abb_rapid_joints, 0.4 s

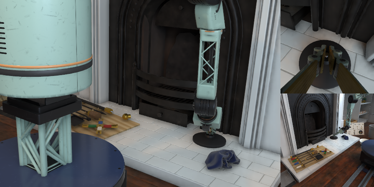R joints 21 108 71 143 49 2, 904 -165 113, 74 21 -64, 27 -96 0, 9. Torso joints 9. Base. Camera -618 -772 794, 79 54 -30, 57 -82 3
MoveAbsJ [20.6,107.6,70.5,142.9,48.7,1.7], vmax, fine, tool0;
g_MoveTo 8.6;
Set_torso [9.4];
Set_base [0.0,0.0,0.0];

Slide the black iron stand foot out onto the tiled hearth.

MoveAbsJ [20.2,107.2,74.2,145.2,51.4,-1.0], vmax, fine, tool0;
g_MoveTo 0.0;
